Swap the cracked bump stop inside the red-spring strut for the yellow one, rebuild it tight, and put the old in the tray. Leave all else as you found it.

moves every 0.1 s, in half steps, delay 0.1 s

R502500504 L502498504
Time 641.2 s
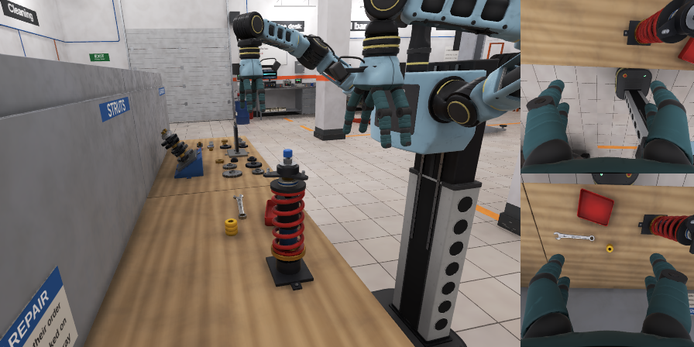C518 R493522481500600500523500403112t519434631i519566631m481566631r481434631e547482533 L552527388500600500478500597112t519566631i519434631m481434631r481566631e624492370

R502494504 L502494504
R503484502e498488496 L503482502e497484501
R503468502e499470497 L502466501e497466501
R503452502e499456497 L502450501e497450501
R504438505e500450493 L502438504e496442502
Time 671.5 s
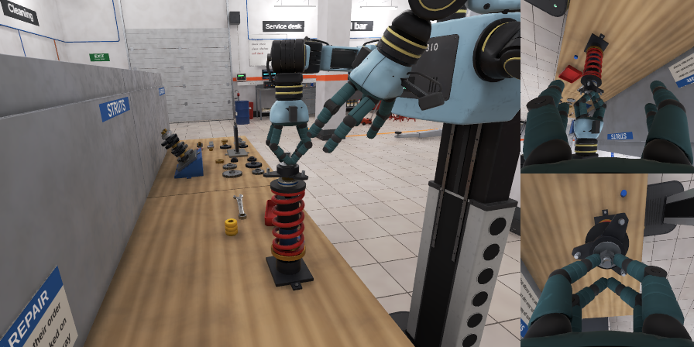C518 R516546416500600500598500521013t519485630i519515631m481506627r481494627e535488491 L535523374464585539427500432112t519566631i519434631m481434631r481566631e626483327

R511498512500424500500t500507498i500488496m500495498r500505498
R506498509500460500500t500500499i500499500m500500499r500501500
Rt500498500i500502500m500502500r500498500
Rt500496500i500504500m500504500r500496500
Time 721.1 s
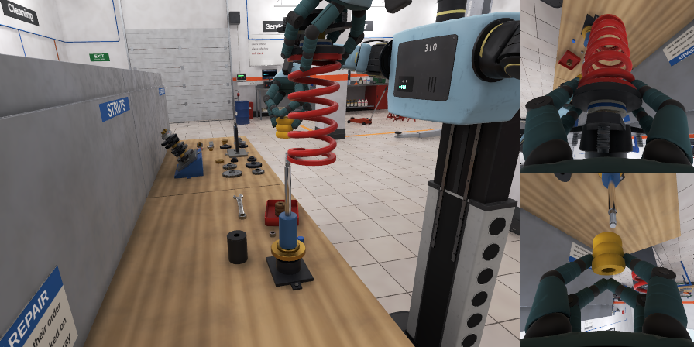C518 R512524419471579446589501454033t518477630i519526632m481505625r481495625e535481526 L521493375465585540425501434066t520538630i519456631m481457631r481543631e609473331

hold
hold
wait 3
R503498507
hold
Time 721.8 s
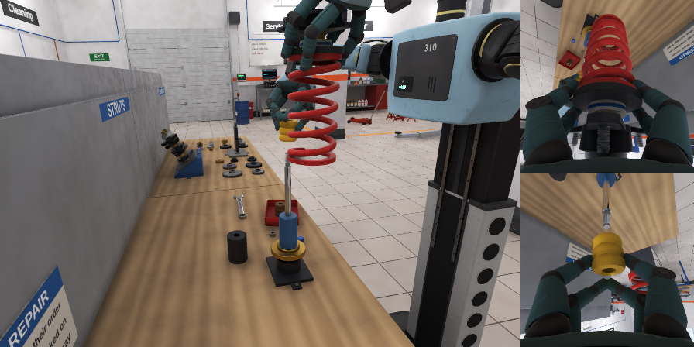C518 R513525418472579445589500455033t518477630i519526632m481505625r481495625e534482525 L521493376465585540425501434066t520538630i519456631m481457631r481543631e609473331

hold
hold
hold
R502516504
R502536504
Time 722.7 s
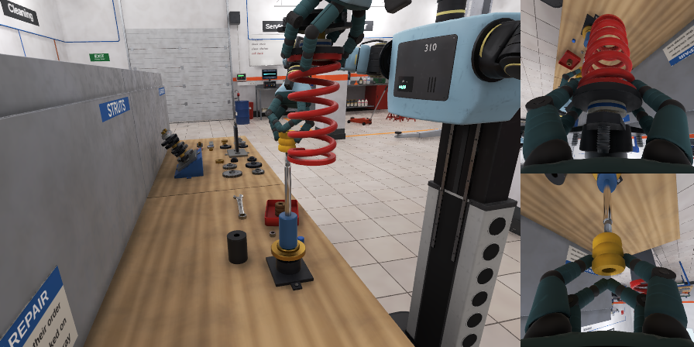C518 R513532418472579445589500455033t518477630i519526632m481505625r481495625e534485525 L521493376465585540425501434066t520538630i519456631m481457631r481543631e609473331

R504540505
R504542505e498518496
R504548505e498520496
R505554503e498522492
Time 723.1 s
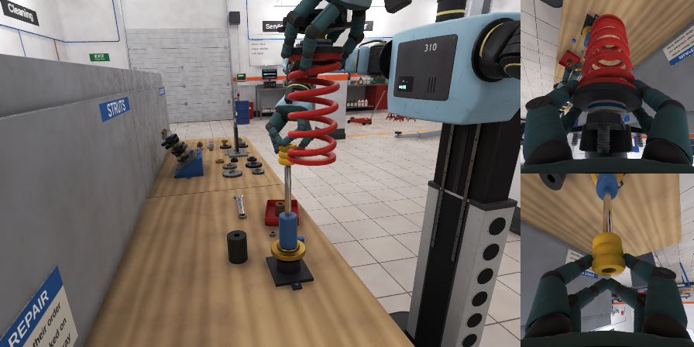C518 R513540418472579445589500455033t518477630i519526632m481505625r481495625e534489525 L521493376465585540425501434066t520538630i519456631m481457631r481543631e609473331

R504568505t501536482i499446457
R502586504
R501594503
R502596504
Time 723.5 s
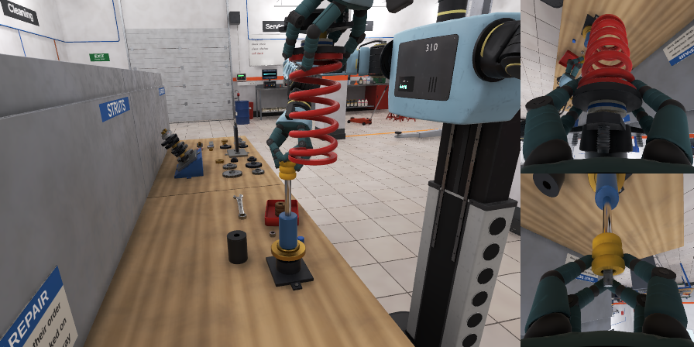C518 R513550418472579445589500455033t518477630i519526631m481505625r481495625e533493524 L522493376465585540425501434066t520538630i519456631m481457631r481543631e609474331

R502590504
R502584504
R501572503
R501564503
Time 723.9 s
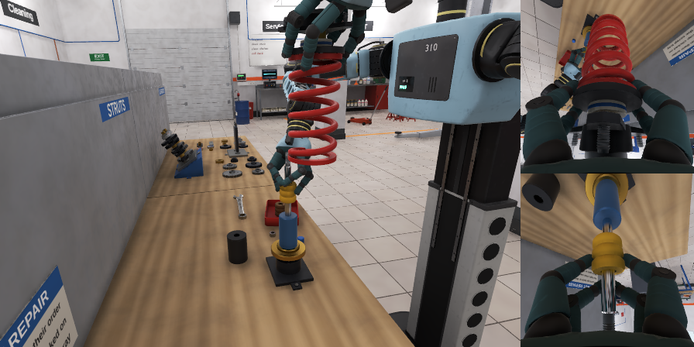C518 R513565418473579445589500455033t519477630i519526631m481505625r481495625e534501522 L522493376465585540425501434066t520538630i519456631m481457631r481543631e609474331

R501552503
R501544503
R501530503
Rt500538479i500446460
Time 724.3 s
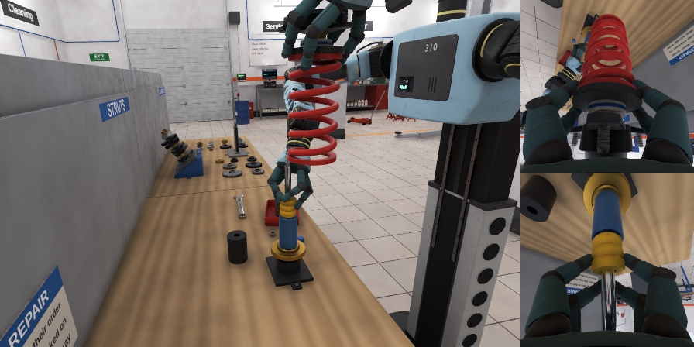C518 R513574418473579445589500455033t519477630i519526631m481505625r481495625e534506521 L522493376465585540425501434066t520538630i519456631m481457631r481543631e609474331

hold
hold
hold
hold
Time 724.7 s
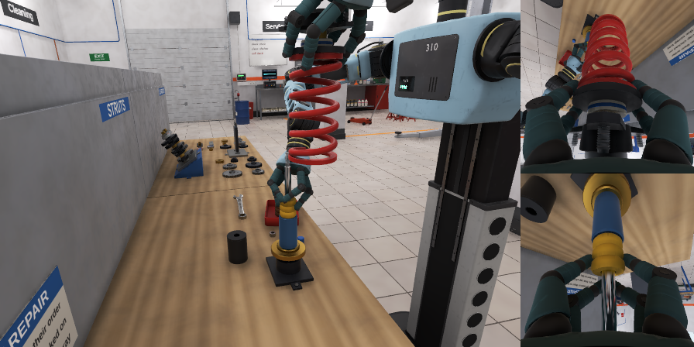C518 R513574418473579445589499455033t518477630i519526631m481505625r481495625e534506521 L522493376465585540425500434066t520538630i519456631m481457631r481543631e609474332

hold
R503510502t500523491i500464484m500481487r500519487
R505502503t500502499i500496499m500498499r500502499
Rt500498500i500502500m500502500r500498500
Rt500497500i500504500m500504500r500496500
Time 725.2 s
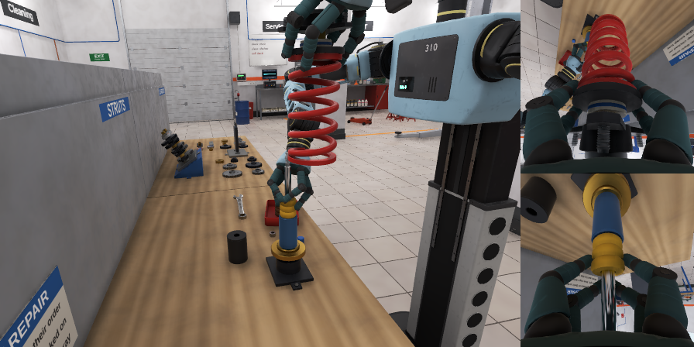C518 R513574418473579445589499455036t518475630i519527631m481506625r481494625e534506521 L521493376465585540425501434066t520538630i519456631m481457631r481543631e609474332

Rt500491500i500509500m500515502r500485502
R505496503t500489501i500510500m500520504r500480504
R504494505t500492501i500506500m500520505r500480505
Rt500499501i500499500m500515504r500485504
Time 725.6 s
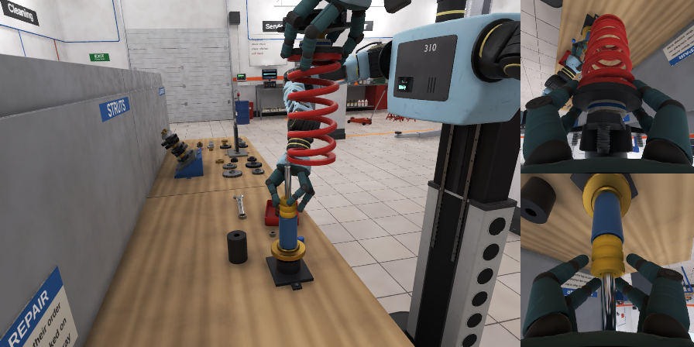C518 R513575418473579445589500455053t518466630i519535631m481520628r481480628e534507521 L521493376465585540425501434066t520538630i519456631m481457631r481543631e609474331

Ri500497500m500509502r500491502
R504498505t501496500i500503500m500512501r500488501
R512498521t501491500i500509500m500513500r500487500e501494513
R524498543m500511500r500489500e505490532
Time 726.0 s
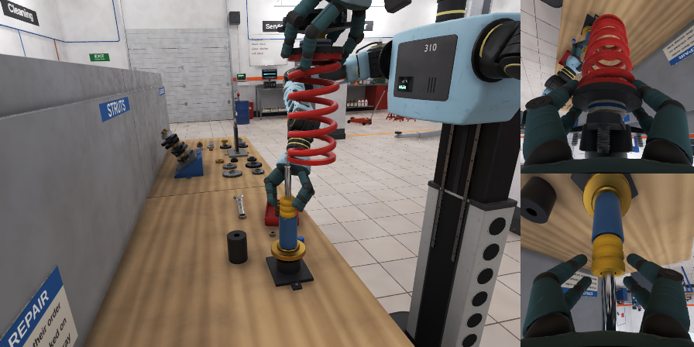C518 R513574418472579445589500455055t518464631i519535631m481534631r481466631e534507521 L521493375465585540425501434066t520538630i519456631m481457631r481543631e609474331

R537500574t500495500i500506500r500493500e515496563
R543504597500502500500t500496500i500505500m500506500r500494500e525498587
R537512615500504500500t500494500i500506500m500507500r500493500
R527520620500508500500t500495500
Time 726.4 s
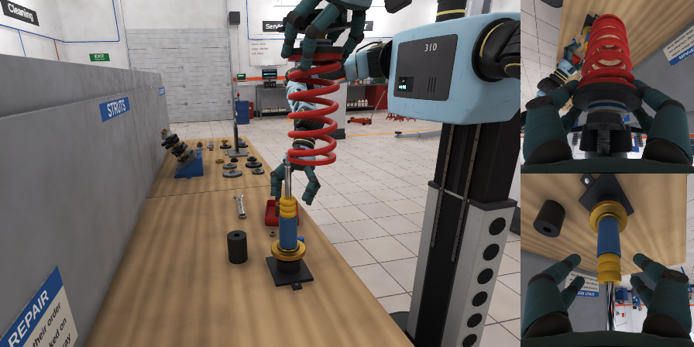C518 R518575431472579445589500454071t519456631i519544631m481543631r481457631e537506532 L521493376465585540425501434066t520538630i519456631m481457631r481543631e609473331

R511528619500510500500
R495534610500512500500
R463536582500512500500
R433538548500514500500
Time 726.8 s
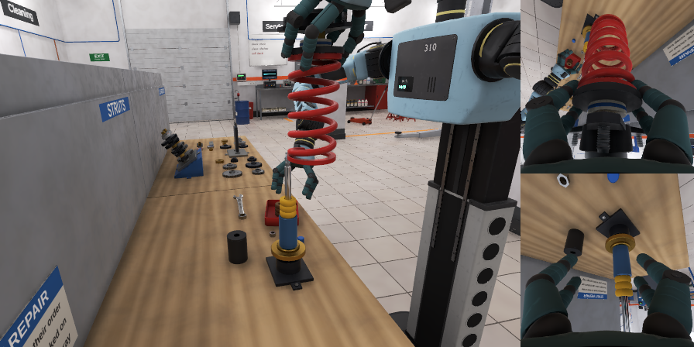C518 R519580451468579447586500449079t519452631i519548631m481548631r481452631e546506549 L521493376465585540425501434066t520538630i519456631m481457631r481543631e609474331

R409534508500514500500
R397528480502514501500
R393524461502512501500e453504419
R397522456500510500500
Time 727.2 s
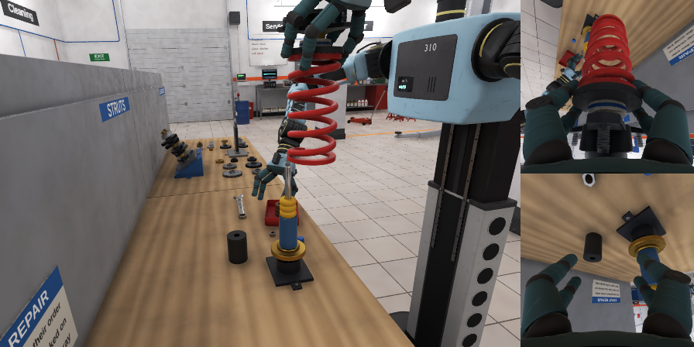C518 R503586452465579450581500442080t519452631i519548631m481548631r481452631e544507547 L521493376465585540425501434066t520538630i519456631m481457631r481543631e609473331

R417530462499508502500
R440536474499506502500
R470538487
R491532496
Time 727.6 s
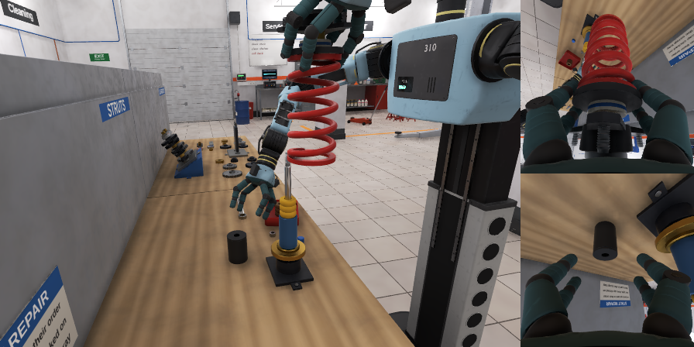C518 R488593445463579451579499439080t519452631i519548631m481548631r481452631e538509533 L521493375465585540425501434066t520538630i519456631m481457631r481543631e609474331

R502520501
R503508502502502501500
hold
R503498502
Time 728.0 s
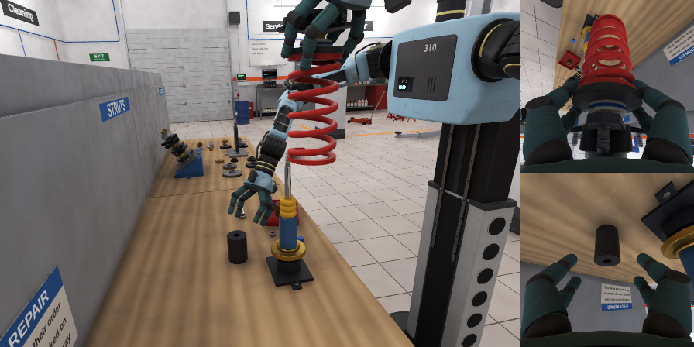C518 R487596445462579452578500438080t519452631i519548631m481548631r481452631e538512530 L521493376465585540425501434066t520538630i519456631m481457631r481543631e609474331

hold
R503498502
R496504492
R486512481
R475522469
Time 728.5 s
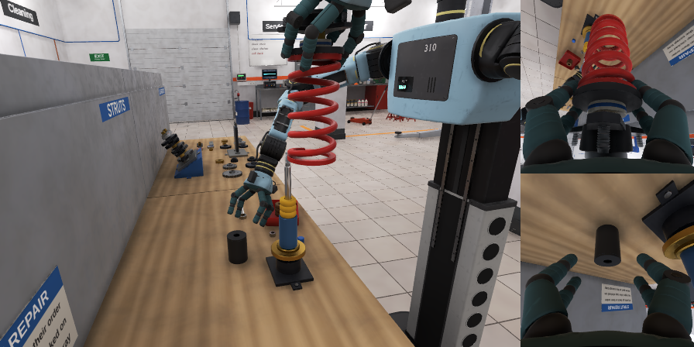C518 R486597444462579452578500438080t519452631i519548631m481548631r481452631e538512529 L521493376465585540425501434066t520538630i519456631m481457631r481543631e609474331

R469530460
R469530460
R473524465t500505500i500495500m500495500r500506500
R481518475
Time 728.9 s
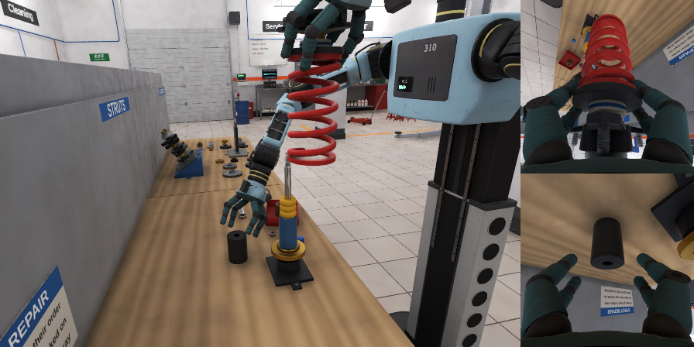C518 R481602437462579452578500438080t519452631i519548631m481548631r481452631e536515518 L521493375465585540425501434066t520538630i519456631m481457631r481543631e609474331

R488512482t500505500i500495500m500495500
Rt500505500i500495500m500495500r500506500
Rt500501500i500499500m500499500r500502500
Rt500511499i500483499m500483499r500517499
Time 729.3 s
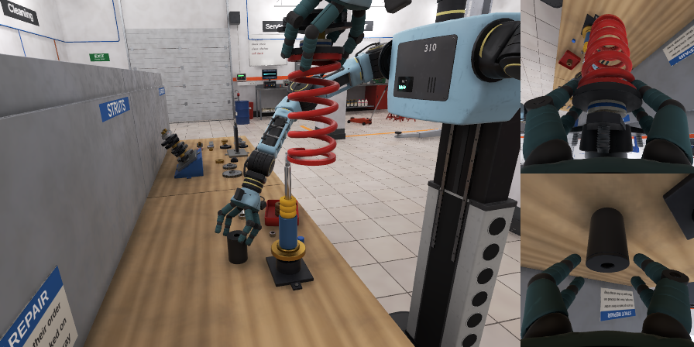C518 R477605433462579452578500438069t519458631i519543631m481543631r481458631e537517510 L521493376465585540425501434066t520538630i519456631m481457631r481543631e609474331

R505496503t500505500i500495500m500495500r500505500
Rt500512500i500488500m500488500r500511500
Rt500509499i500488498m500488498r500512498
Rt500524494i500465489m500466489r500534489
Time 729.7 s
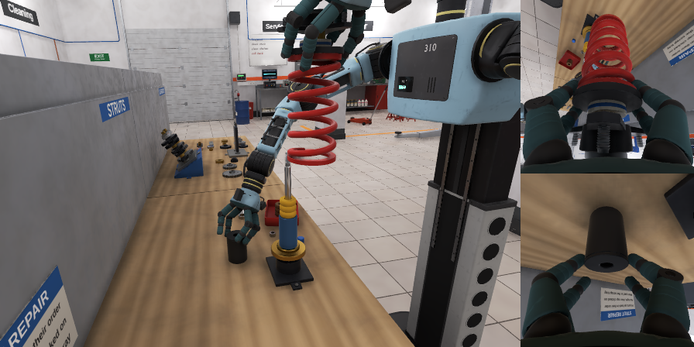C518 R477605433462579452578500438053t519465631i519534631m481534631r481467631e537517510 L521493376465585540425501434066t520538630i519456631m481457631r481543631e609474331

Rt500535486i500448472m500452474r500548473
Rt500537484i500445468m500457473r500542472
Rt500536485i500447471m500477486r500523486
Rt500530490i500453479m500486494r500514494
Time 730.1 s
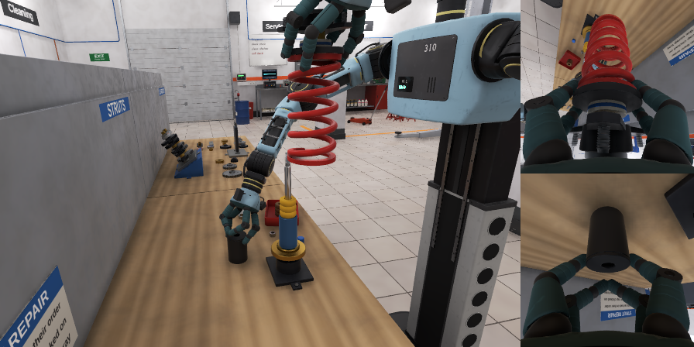C518 R477605433462579452578500438048t519469630i519533631m481506623r481496622e537517510 L521493376465585540425501434066t520538630i519456631m481457631r481543631e609474331

Rt499524494i500461486m500494499r500506499
Rt499517497i500470492m500501502r500498502
Rt500512499i500478496m500508504r500492504
Rt500510499i500483497m500511504r500489504
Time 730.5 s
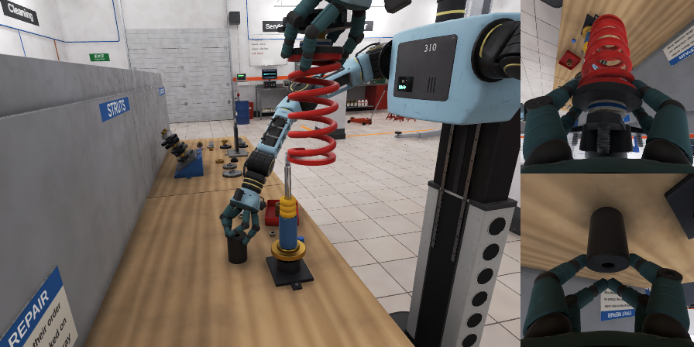C518 R477605433462579452578500438049t518469631i519533631m481507626r481494625e537517510 L521493376465585540425501434066t520538630i519456631m481457631r481543631e609474331

Rt500508500i500485498m500512504r500488504
Rt500507499i500487498m500511502r500490502
Ri500489499m500508502r500492502
R508496503t500509498i500485497m500502500r500498500
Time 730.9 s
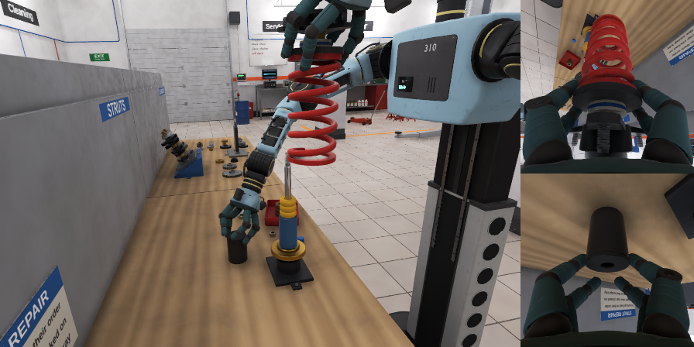C518 R477605433462579452578500438050t518467631i519534631m481520629r481482629e537517510 L521493376465585540425501434066t520538630i519456631m481457631r481543631e609474331

Rt500513497i500479495m500494498r500506498
Rt500518496i500471492m500485495r500515495
Rt500520495i500468490m500483494r500516494
Rt500518496i500471492m500490496r500510496
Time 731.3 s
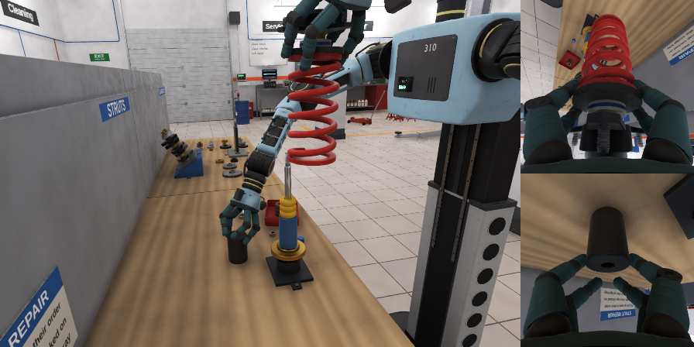C518 R477605433462579452578500438049t519468631i519534631m481513627r481488627e537517510 L521493376465585540425501434066t520538630i519456631m481457631r481543631e609474331

Rt500515497i500476494m500501500r500499500
R507482505t500510499i500482497m500510504r500490504
R507460505t500508499i500485497m500512504r500488504
R509428501t500507499i500487498m500512504r500488504e486454524
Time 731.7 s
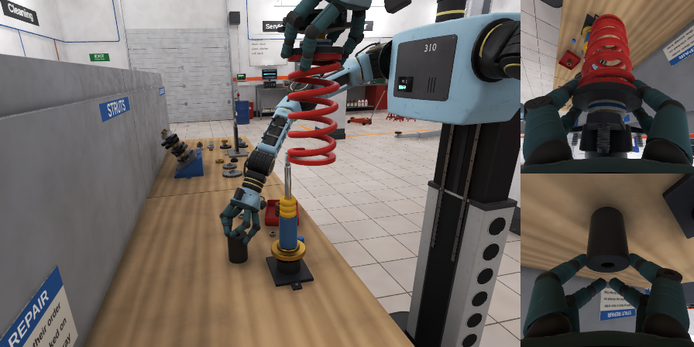C518 R477604433462579452578500438050t519468631i519534631m481512627r481489627e536517511 L521493376465585540425501434066t520538630i519456631m481457631r481543631e609474331

R518400498500496500500t500507499i500488498e483438532
R525378495t500510498i500483497m500501500r500499500e486428541
R529368493498494499500t500515498i500477495m500492498r500508498e491426542
R530364492498492499500t500520495i500469491m500484494r500516494e493424534
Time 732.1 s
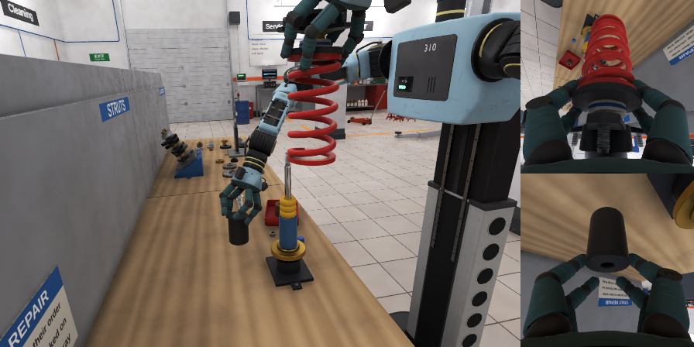C518 R480586432462579452579500439050t519468631i519534631m481520630r481481629e534507517 L521493376465585540425501434066t520538630i519456631m481457631r481543631e609473331

R532366493500492500500m500485494
R532366493500492500500t500517496i500473493m500494497r500506497
R532366493500492500500t500513498i499478495m500505502r500495502
R530366492498492499500t500510499i499482497m500510504r500490504
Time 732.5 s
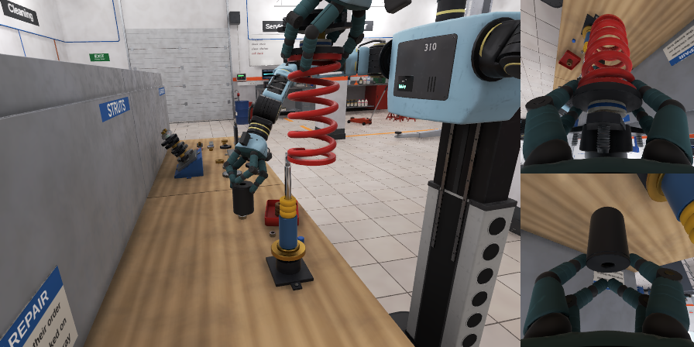C518 R484563430464579450582500442049t519469631i519534631m481508625r481493625e533494524 L521493376465585540425501434066t520538630i519456631m481457631r481543631e609473331

R532366493500492500500t500508499i499485497m500512504r500489504e509438516
R532366493500492500500t500507499i499487498m500510503r500490503
R536366490500492500500i499489498m500508502r500492502
R540368488498492499500t500510498i499484497m500501500r500499500
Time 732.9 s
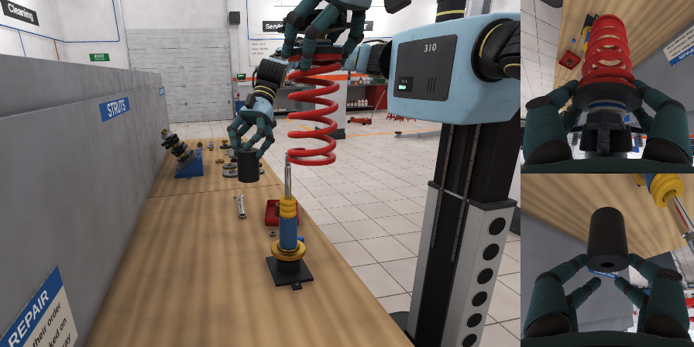C518 R489539428466579448584501446050t519468631i519534631m481519629r481482629e535483528 L521493376465585540425501434066t520538630i519456631m481457631r481543631e609474331

R542370488498492499500t500514497i499478495m500493498r500507498e511448498
R552380485500490500500t500519496i499470492m500485495r500515495
R562394480500490500500i499469491m500485495r500514495
R574428473500490500500t500517496i499472493m500493497r500507497
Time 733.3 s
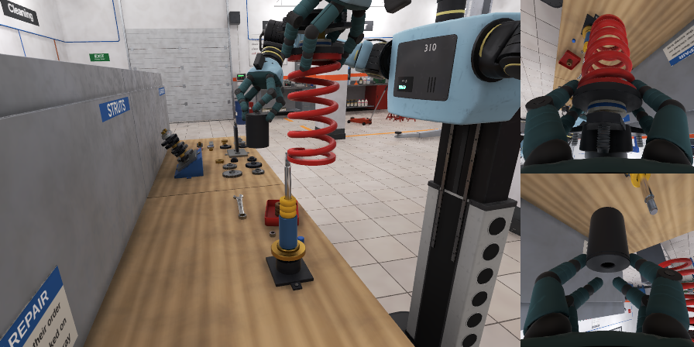C518 R497517425469579447587500450049t519469631i519534631m481513627r481489627e537473529 L521493376465585540425501434066t520538630i519456631m481457631r481543631e609474331

R582476472t500513497i499478495m500503501r500497501
R579510474501494498500t500510499i499482497m500510504r500491504
R564522478t500508499i499485498m500511504r500489504
R542518488498496499500t500507499i499487498m500510503r500490503
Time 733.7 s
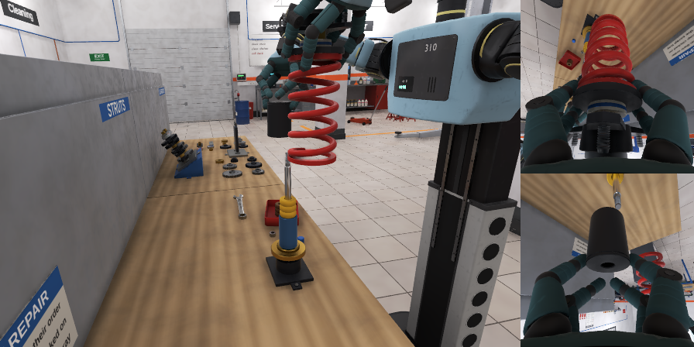C518 R510513419471579446589500454050t519468631i519534631m481513628r481488627e538469526 L521493375465585540425501434066t520538630i519456631m481457631r481543631e609474331

R524510497t500507499i499489498m500508502r500492502e500496493
Rt500508499i499486498m500503501r500497501e501496496
Rt500511498i499480496m500496499r500504499
Rt500516496i499474493m500488496r500511496
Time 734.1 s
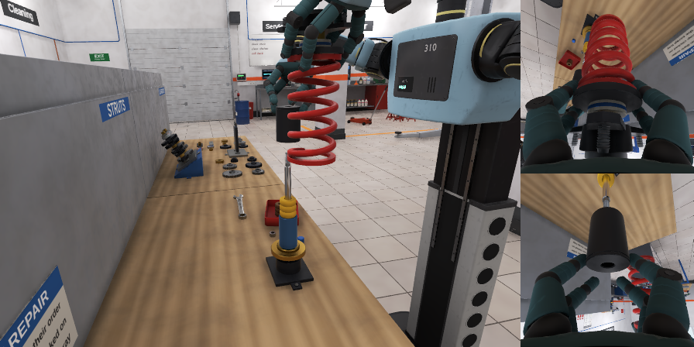C518 R513515418472579445589500455050t519468631i519534631m481521630r481480630e538468525 L521493376465585540425501434066t520538630i519456631m481457631r481543631e609474331

Rt500517496i499472492m500487495r500513495
Rt500516497i499475494m500492497r500508497
Rt500513498i499478496m500501501r500499501
R502498504t500510499i499482497m500508503r500493503
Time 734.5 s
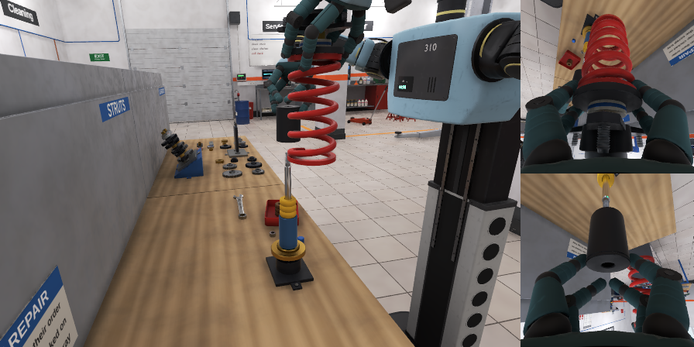C518 R513515418472579445589500455049t519469631i519534631m481510626r481491626e538468525 L521493376465585540425501434066t520538630i519456631m481457631r481543631e609473331

Rt500508499i499485498m500510504r500490504
Rt500507499i499487498m500510503r500490503
R504498505t500506499i499489498m500508502r500492502
Rt500507499i499488498m500504501r500496501
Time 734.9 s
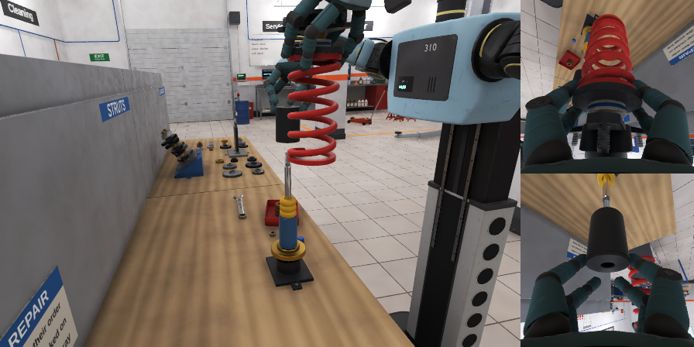C518 R513515418472579445589500455050t519468631i519534632m481520630r481482630e538468525 L521493376465585540425501434066t520538630i519456631m481457631r481543631e609473331

Rt500510498i499482497m500497499r500503499
R504502505t500515497i499476494m500490496r500510496
R503518507t500518496i499471492m500484494r500515494
R503540507t500517496i499473493m500489496r500511496
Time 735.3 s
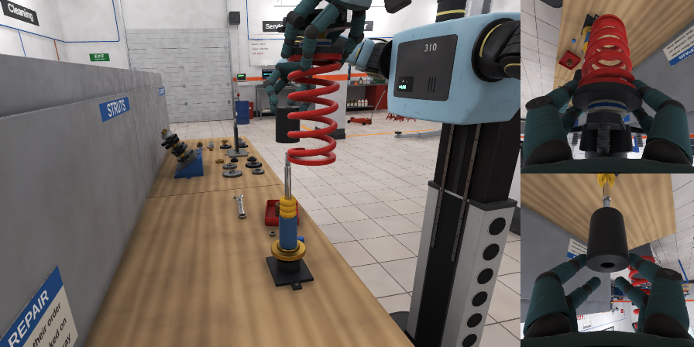C518 R513516418472579445589500455049t519468631i519534632m481517629r481485628e538468525 L521493376465585540425501434066t520538630i519456631m481457631r481543631e609473331

R503572507t500515497i499476494m500497499r500503499
R504596505t500512498i499480496m500506502r500495502
R504598505t500509499i499484497m500510504r500490504
R504584505t500508499i499486498m500511503r500489504e489532488
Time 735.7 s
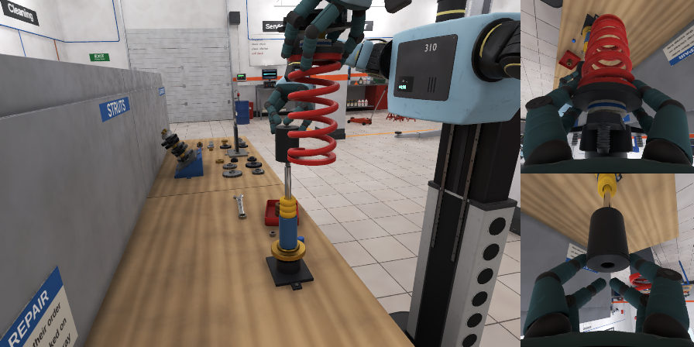C518 R513530418472579445589500455049t519468631i519534632m481512627r481489626e536473525 L521493376465585540425501434066t520538630i519456631m481457631r481543631e609473331

R504562505t500507499i498488498m500509503r500491503
R507548505t500508499i498487498m500504501r500496501
R507548505t500511498i498482496m500498499r500502499
R505556506t500515497i498476494m500490497r500510497
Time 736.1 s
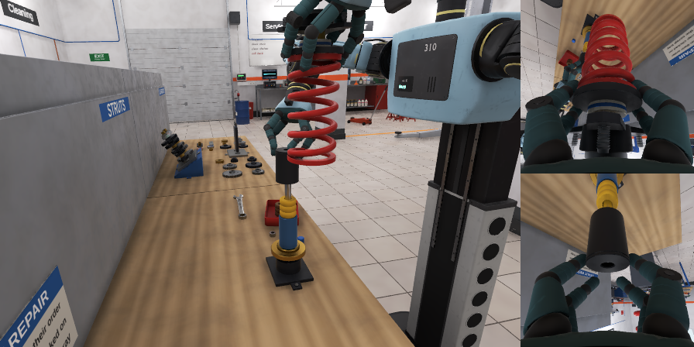C518 R513541418472579445589500455050t519468631i519534632m481521630r481480630e535478523 L521493376465585540425501434066t520538630i519456631m481457631r481543631e609473331

R504570505t500517496i498473493m500488496r500512496
R502582504i498475494m500491497r500509497
R504588505t500514498i498478495m500498500r500501500
R504586505t500511498i498482496m500506502r500494502e494546484
